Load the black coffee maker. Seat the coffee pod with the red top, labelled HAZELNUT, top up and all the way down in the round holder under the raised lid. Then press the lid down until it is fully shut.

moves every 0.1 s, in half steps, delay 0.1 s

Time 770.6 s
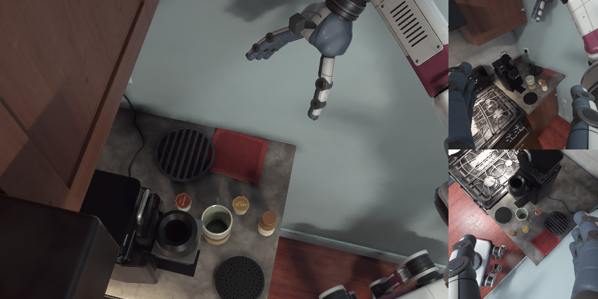C565 R526680365454582466441500581126t500425645i523574647m500574647r477574647e590653317 L601679225438518576576537554126t500576645i523426647m500426647r477426647e680715132

hold
Ri500503499r500503499
Ri500511495r500511495
Ri500517491r500517491
R500500500i500521487r500521487
Ri500517489r500517489
Ri500512492r500512492
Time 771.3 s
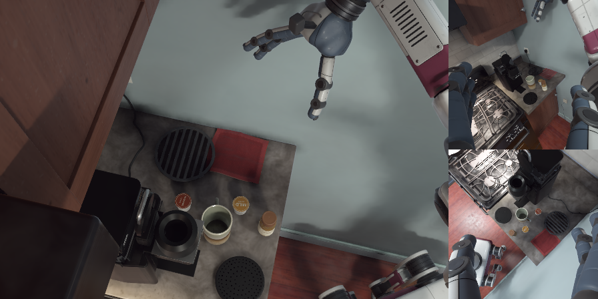C565 R526680365454582466441500581126t500424645i523595635m500574647r477595635e590653317 L601679225438518576576537554126t500576645i523426647m500426647r477426647e680715132

Ri500508494r500508494
hold
Rt500501500m500499500
R501510494498496498500t500509500m500491500
R504524483495492495500t500512500m500488500
R506546471490484489500t500511500m500489500
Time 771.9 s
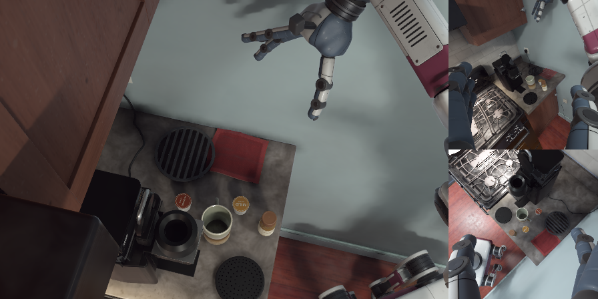C565 R526682364455582464439502580121t500429646i523602629m500568647r477602629e590653317 L601679225438518576576537554126t500576645i523426647m500426647r477426647e680715132

R510568456488476484500t500509499m500490499
R511586450485470478500t500508499m500489499e473512496
R513600448485464476500t500507500m500489500e463518497
R512608456487460476500t500506500m500488500e456520506
R510608468489456477500t500507500m500487500e450524515
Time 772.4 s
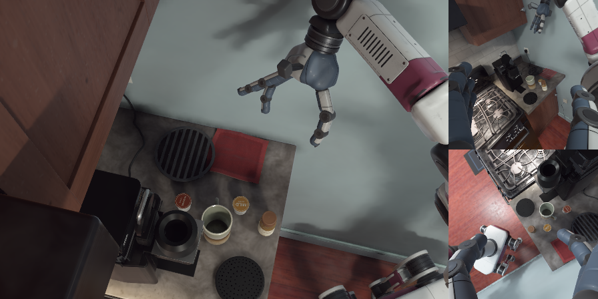C565 R530703351481582446423522560091t500442645i523602629m500551647r477602629e583656317 L601679225438518576576537554126t500576645i523426647m500426647r477426647e680715132

R506606485491454479500t500508500e446526534
R500604500491452481500t500509500m500495500e452524559
R488602514490452487500t500509500m500497500
R475604524491452493500t500509500
R460606530492454501500t500501500
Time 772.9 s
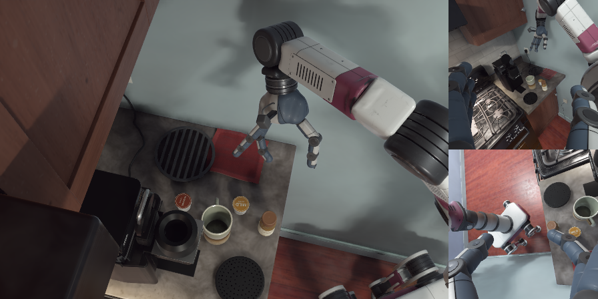C565 R530731350520576439410540520070t500452645i523602629m500540646r477602629e567665331 L601679225437518576576537554126t500576645i523426647m500426647r477426647e681715132

R446604530493460507500t500503500i500499501m500489499r500499501e439566573
R433598527494470513500t500501500i500500499m500499500r500500499e447570570
R423592525494480517500t500504499m500501500e449576555
R414588518497490521500t500504500i500501499r500501499e451578541
R408584508497500523500t500501500m500501500
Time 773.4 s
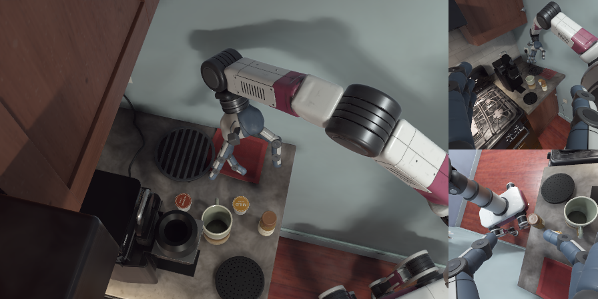C565 R514758357532575442406532489063t500456645i523600632m500537646r477600632e552686348 L601679225437518576576537554126t500576645i523426647m500426647r477426647e681715132

R406582503497510523500t500503500i500503498m500502500r500503498
R405580499497518523500t500502500i500503497m500501500r500503497
R406580495497526523500i500502498r500502498
R410582492495532523500
R420582493491532521500
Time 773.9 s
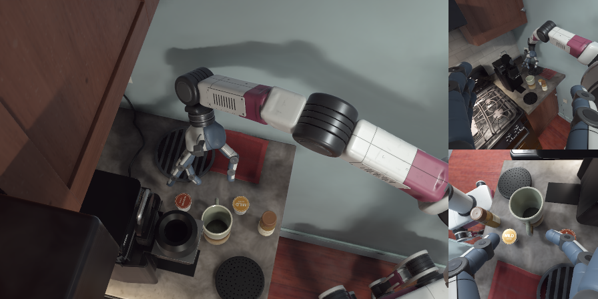C565 R489780357510577437401514500062t500459645i523602629m500539646r477602629e544706356 L601679225437518576576537554126t500576645i523426647m500426647r477426647e681715132

R433578495487532520500e493562519
R449566497488528518500e494548513
R465546497492522513500
R479524497495514507500
R492510499
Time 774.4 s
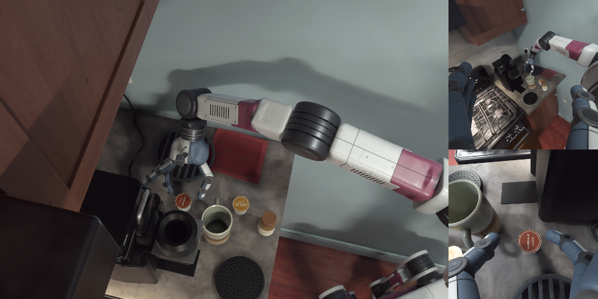C565 R474797356485570431402501522062t500459645i523603629m500539646r477603629e543719360 L601679225438518576576537554126t500576645i523426647m500426647r477426647e681715132

R496502501500502502500
hold
Rm500499500
R500508498t500501500m500498500
R500524498t500505499i500497502m500493499r500497502
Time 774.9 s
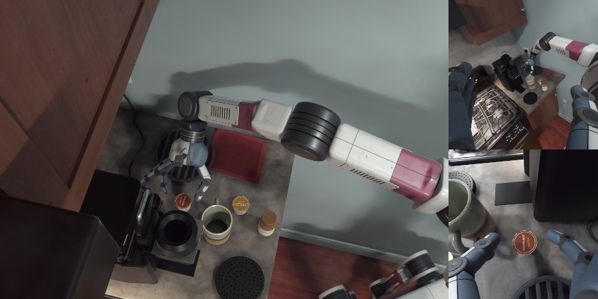C565 R474798356483570431403500524061t500459645i523603629m500538646r477603629e542719360 L601679225438518576576537554126t500576645i523426647m500426647r477426647e681715132

R498542498t500504500i500501500m500497500r500501500
R498554500i500500501m500496500r500500501
R498550500t500506499i500497503m500492499r500497503
R498540500t500507500i500501500m500492500r500501500
R500524498t500512500m500491501
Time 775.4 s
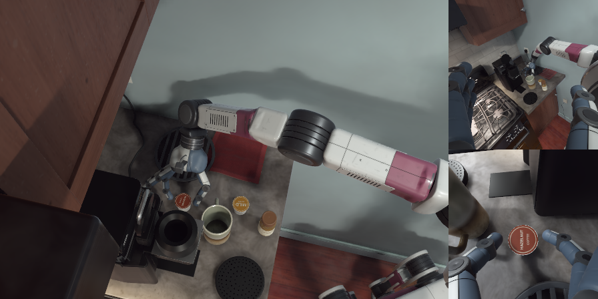C565 R473809356483570431403500523048t500464645i523601631m500530646r477601631e542730360 L601679225438518576576537554126t500576645i523426647m500426647r477426647e681715132

R500512498m500497501
R500504500t500499500m500500501
Rt500500499i500499501m500494498r500499501
Rt500503499i500494505m500488497r500494505
Rt500507498m500486496
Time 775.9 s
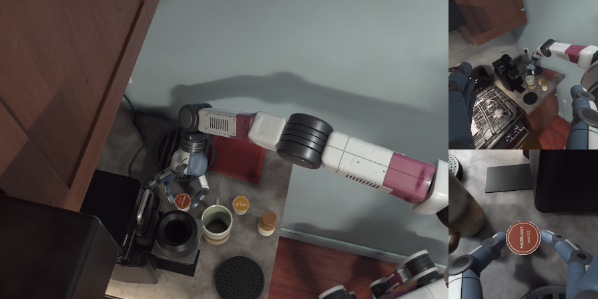C565 R473812356483570431403500524040t500469645i523602630m500527646r477602630e542731360 L601679225438518576576537554126t500576645i523426647m500426647r477426647e681715132

Rt500508498i500494505r500494505
R500486500t500510498i500494505m500488497r500494505
R498466502i500493505r500493505
R496436501500506500500i500493505r500493505
R492408499500514500500i500493504r500493504e506410487
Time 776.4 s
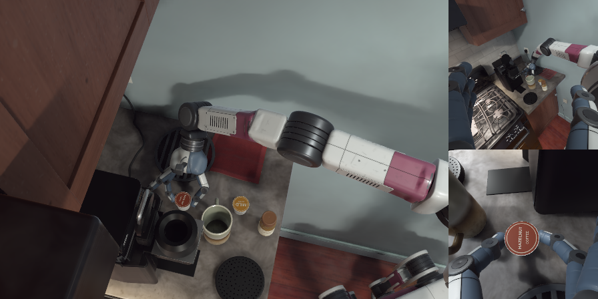C565 R473807356483570431403500524037t500470645i523592638m500525646r477592638e542724360 L601679225438518576576537554126t500576645i523426647m500426647r477426647e681715132

R494390497502524500500i500493504r500493504
R501382492502536500500
R514378484500546500500i500494503r500494503
R527380476498552500500t500508498i500494503r500494503e564348453
R534388465498554498500
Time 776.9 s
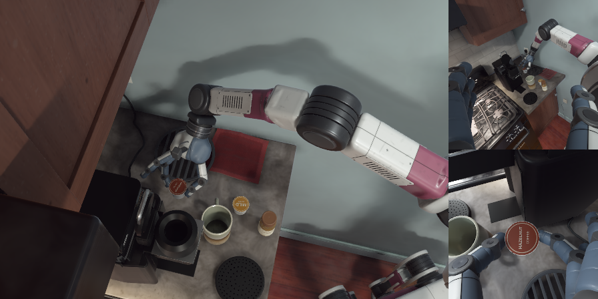C565 R473777354462570440415499553037t500470645i523583643m500525646r477583643e553687353 L601679225438518576576537554126t500576645i523426647m500426647r477426647e680715132

R534396455500556498500i500496502r500496502
R533402445500556498500
R534406437500554498500e586410387
R532418435500552498500e580432376
R526432436500548500500e574456377
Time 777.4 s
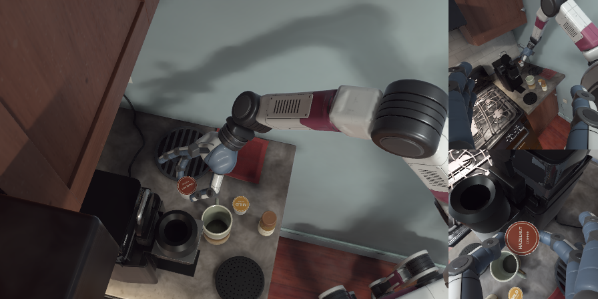C565 R482750341437570466453500588037t500470645i523579645m500525646r477579645e576659327 L601679225438518576576537554126t500576645i523426647m500426647r477426647e680715132

R519448447500540500500e560476395
R513464462500528500500e543490419
R507480479500516500500e526498454
R501494492
hold
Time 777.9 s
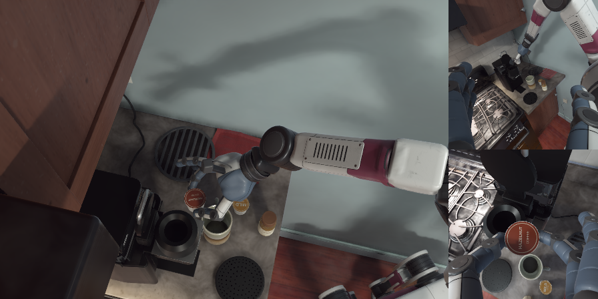C565 R486739331430570486480500598037t500470645i523578645m500525646r477578645e586656309 L601679225438518576576537554126t500576645i523426647m500426647r477426647e680715132

hold
R498500498
R490500487
R478502473
R462506457
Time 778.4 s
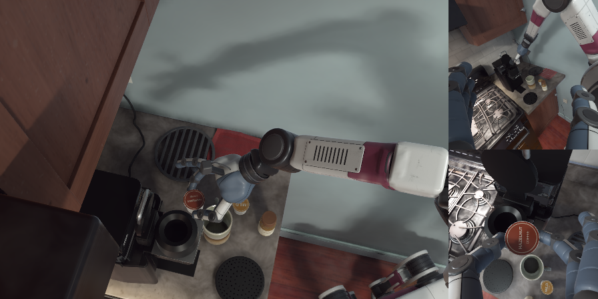C565 R484739330430570485479500598037t500470645i523578645m500525646r477578645e585657307 L601679225437518576576537554126t500576645i523426647m500426647r477426647e680715132

R455510448
R462520457
R476532471500500500500
R488536487e477514495
R497534496
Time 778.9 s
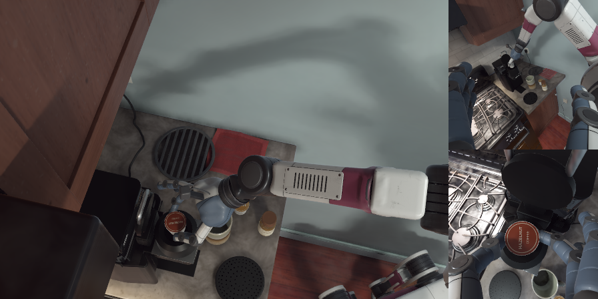C565 R475745319430570485480500598037t500470645i523578645m500525646r477578645e578662303 L601679225437518576576537554126t500576645i523426647m500426647r477426647e680715132

R500528500
R502524500t500506499m500490497
R500516500t500502499m500497499
R500508500t500499500m500501500
Rt500498500m500502500
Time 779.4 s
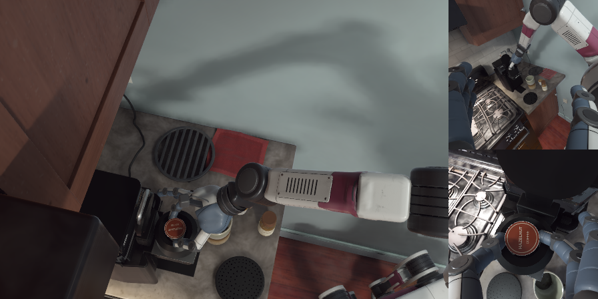C565 R475751319430570485479500598039t500470645i523578645m500526646r477578645e575663304 L601679225438518576576537554126t500576645i523426647m500426647r477426647e681715132

Rt500497500m500503500
Rt500495500m500504500
hold
hold
hold
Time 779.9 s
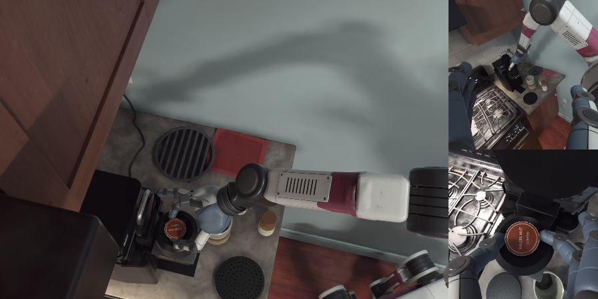C565 R475751319430570485479500598047t500465644i523578645m500530646r477578645e575663304 L601679225438518576576537554126t500576645i523426647m500426647r477426647e681715132

Rt500499500i500504498m500502500r500504498
R500498500t500501500i500514492m500502500r500514492
R500488500i500516491m500502500r500516491
R500478500t500504500i500520486m500496500r500520486
R502476502t500512500m500488500
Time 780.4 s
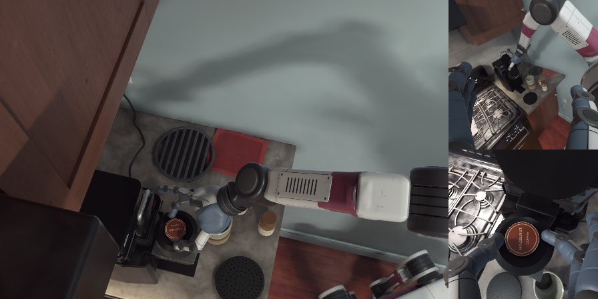C565 R475749319430570485479500598050t500465645i523592638m500532646r477592638e577663304 L601679225438518576576537554126t500576645i523426647m500426647r477426647e681715132

R504476501
R504482501t500511500m500488500
R502486500t500511500m500488500
R500490500t500511500m500493500
R498492500500500502500t500509500m500495500
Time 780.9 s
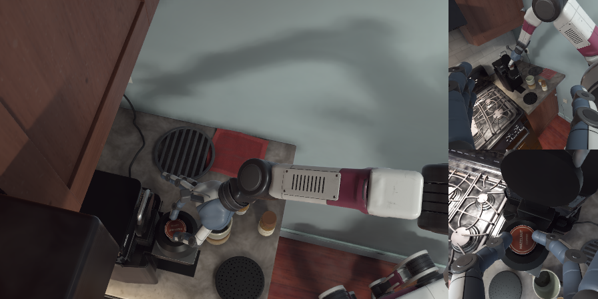C565 R476744319430570485480500598019t500479645i523602629m500516647r477602629e579661304 L601679225438518576576537554126t500576645i523426647m500426647r477426647e681715132

R500496500t500504500m500497500
R500498500498500502500t500501500m500497499
R500500500t500505498i500497503m500490496r500497503
R500504500500500502500t500502500i500500501m500497499r500500501
R500508500t500505498i500497503m500492497r500497503
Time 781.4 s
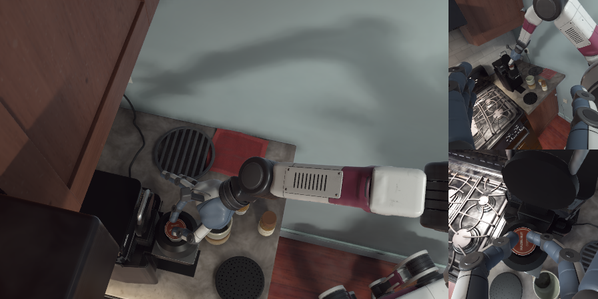C565 R476744319429569485480500598004t500486644i523602630m500508645r477602630e580661304 L601679225438518576576537554126t500576645i523426647m500426647r477426647e681715132

R500510500t500508497i500495504m500489496r500495504
R500512500t500499500i500501499m500502501r500501499
R500514500t500498502m500507503
R500520500
R500526500
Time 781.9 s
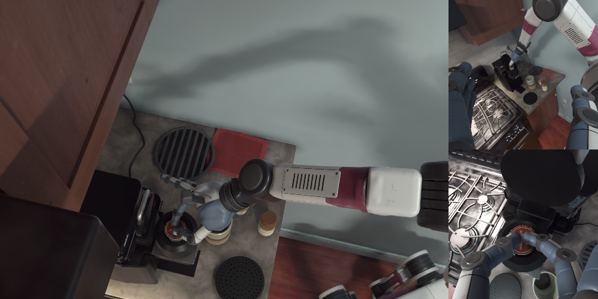C565 R475747319429568485480500598003t500488644i523601630m500509645r477601630e578661305 L601679225438518576576537554126t500576645i523426647m500426647r477426647e681715132

R500534500
R498544502t500497501
R496552503t500497502
R496554503t500497502
R498544502t500497502m500503502
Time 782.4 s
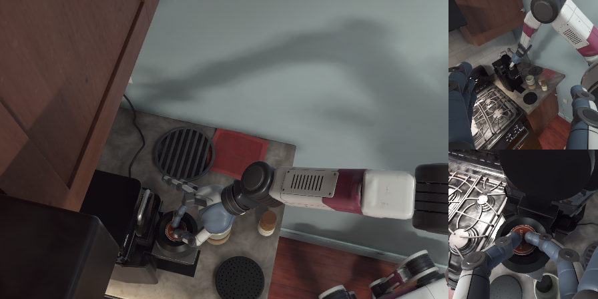C565 R475751319427567485479500598003t500488644i523602630m500510645r477602630e575663304 L601679224437518576576537554126t500576645i523426647m500426647r477426647e681715132

Rt500496502
hold
Rm500504503
R498522502t500496502
R500506502501500496500t500495502m500505503
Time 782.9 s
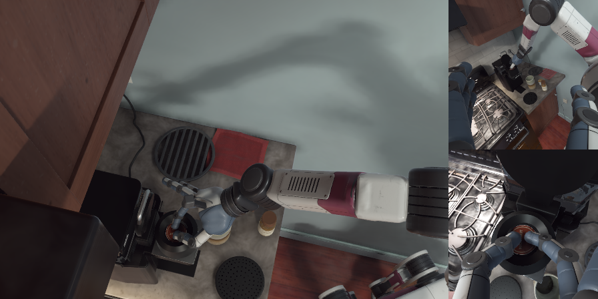C565 R476752319427567485480500598003t500488644i523602630m500509646r477602630e575664304 L601679224437518576576537554126t500576645i523426647m500426647r477426647e681715132

R500484502500500498500m500506503
R498448500t500496502e529480506
R496412499501500504500t500501500m500502500e543474502
R494396499501500506500t500502499m500498499e544476498
R488394500499500506500t500503499e537484489
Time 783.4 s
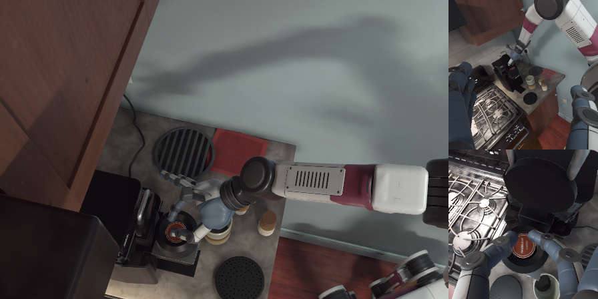C565 R475736319426566485480500598011t500485646i523602630m500514648r477602630e583659305 L601679225438518576576537554126t500576645i523426647m500426647r477426647e680715132

R480396501497500506500t500502499m500498499e528490482
R474400502499500506500e514496486
R457414508499500506500e487508496
R433438515
R420484517
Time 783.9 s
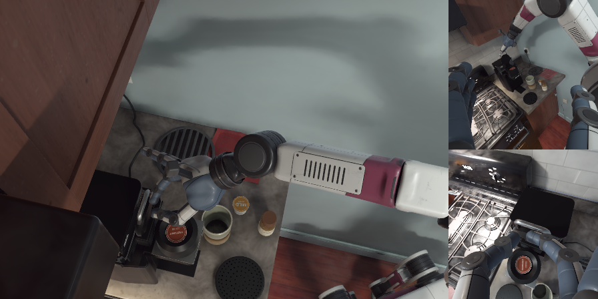C565 R465712321423562484480500598007t500486645i523602630m500512647r477602630e582660303 L601679225437518576576537554126t500576645i523426647m500426647r477426647e680715132

R420520517
R441534514
R465530509
R486518504
R496506501
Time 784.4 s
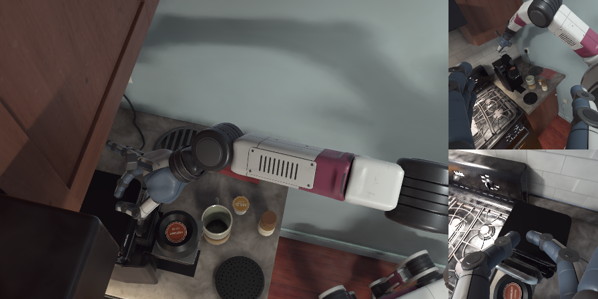C565 R451718324423562484479500598007t500487645i523602630m500512647r477602630e570666308 L601679225437518576576537554126t500576645i523426647m500426647r477426647e680715132

R500502500
hold
R504502499
R516508496
R533514491
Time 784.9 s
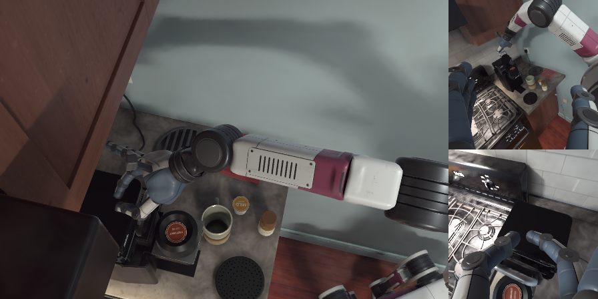C565 R453719323423562484480500598007t500487645i523602630m500512647r477602630e571665307 L601679225438518576576537554126t500576645i523426647m500426647r477426647e680715132

R551518487e539476489
R563524485e547474488
R563534485e546474496
R559540486e541476504
R555544488e532480510
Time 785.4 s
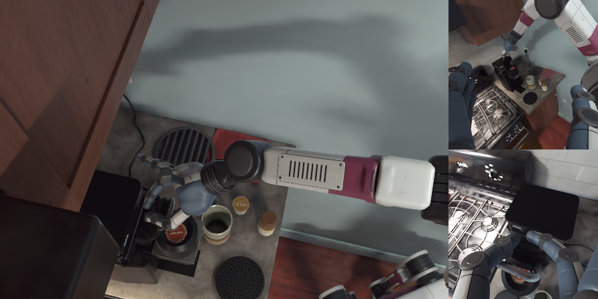C565 R468726320423562484480500598007t500487645i523602630m500512647r477602630e582659307 L601679225438518576576537554126t500576645i523426647m500426647r477426647e680715132

R551548489e523484509
R547554492500500500500e514492502
R543556492
R535556493
R526550496
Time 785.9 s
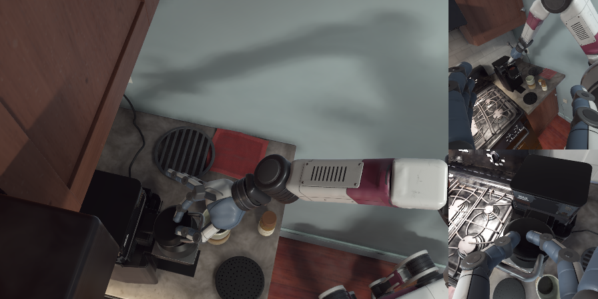C565 R480740317423561484480500598007t500487645i523602630m500512647r477602630e586657305 L601679225438518576576537554126t500576645i523426647m500426647r477426647e680715132

R516540498
R508530499
R504526501
R504526501
R502532502
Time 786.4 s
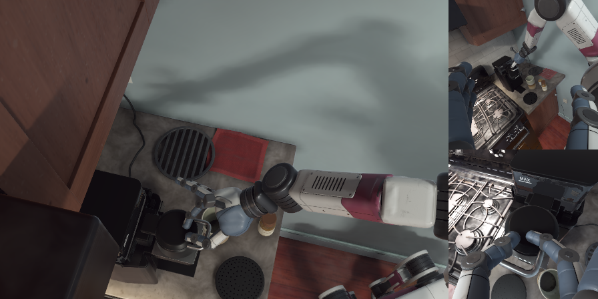C565 R483746317422560484480500598007t500486645i523602630m500511646r477602630e583660300 L601679224437518576576537554126t500576645i523426647m500426647r477426647e681715132

R502538502
R502534502t500501500
hold
Rt500503499m500498500
Rt500506498i500496503m500493498r500496503
Ri500494505r500494505
R500518502i500494505r500494505
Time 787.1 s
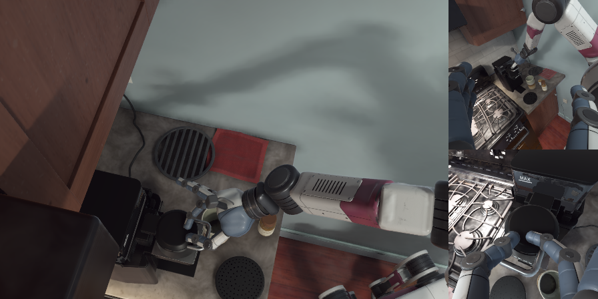C565 R483747317421559484479500598007t500486645i523600631m500511645r477600631e582662298 L602679224437517576576537554126t500576645i523426647m500426647r477426647e681715132

R502500502t500505498i500495504m500495499r500495504
R509474505t500490504i500499501m500512505r500499501
R522446511t500460507i500504497m500539508r500504497
R549440520t500442503i500507494m500562503r500507494
R568450527t500445496m500551498
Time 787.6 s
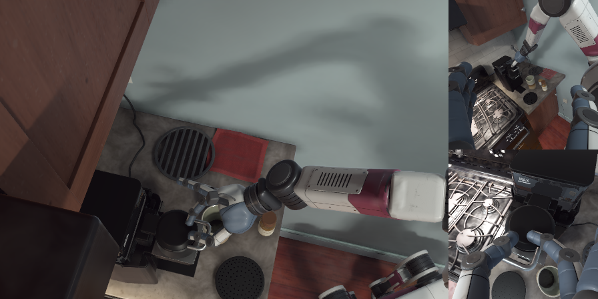C565 R487740319423561484480500598041t500470651i523598633m500529651r477598633e592655305 L601679225438518576576537554126t500576645i523426647m500426647r477426647e680715132

R569462529t500465493m500534494
R562470526t500482494i500504497r500504497e566480509
R547476518e546494486
R532484512i500503497r500503497e526502472
R515494504i500501499r500501499e509504479
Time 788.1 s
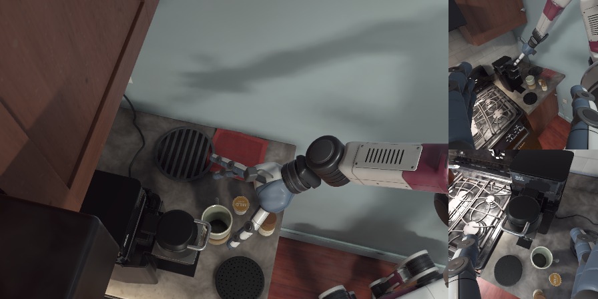C565 R503731325423561484480500598126t500426646i523602629m500573647r477602629e607651304 L601679225438518576576537554126t500576645i523426647m500426647r477426647e680715132

hold
hold
hold
R500500500
hold
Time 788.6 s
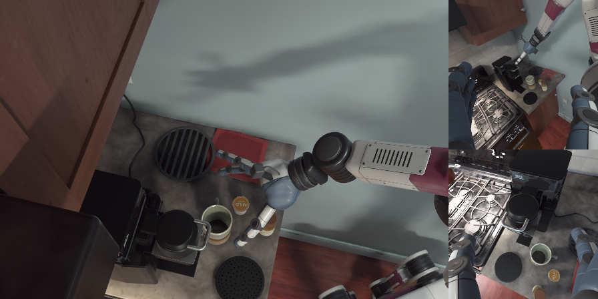C565 R504731325423562484480500598126t500424645i523603629m500573647r477603629e607651303 L601679225438518576576537554126t500576645i523426647m500426647r477426647e680715132

hold
hold
hold
hold
hold
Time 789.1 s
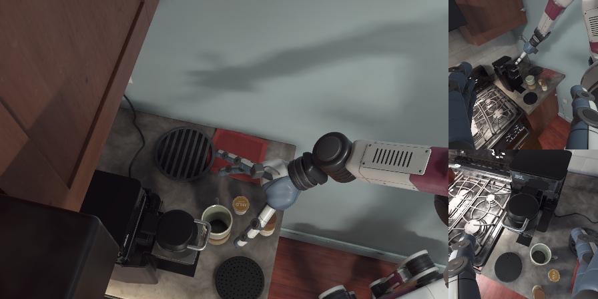C565 R504731325423562484480500598126t500424645i523603629m500573647r477603629e607651303 L601679225438518576576537554126t500576645i523426647m500426647r477426647e680715132

done
